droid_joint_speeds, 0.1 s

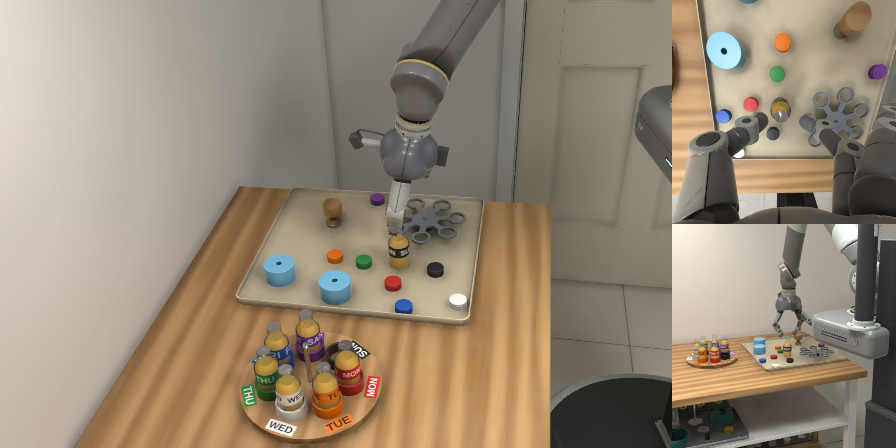R joints -14 34 -19 118 9 25 84, 573 -44 121, 16 -9 -98, -26 -96 5, 42, tips 0 -34 175, 30 123 159, 0 31 178, -30 125 157. Torso joints 882. Camera 649 1055 864, 3 -82 -57, -100 2 -8

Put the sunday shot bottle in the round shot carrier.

[0.01, 0.02, 0.01, 0.00, 0.02, -0.02, 0.00, 0.75, 0.000, 0.041, 0.001, 0.000, 0.000, 0.000, 0.000, -0.031, 0.001, 0.000, 0.000, 0.000, 0.000]
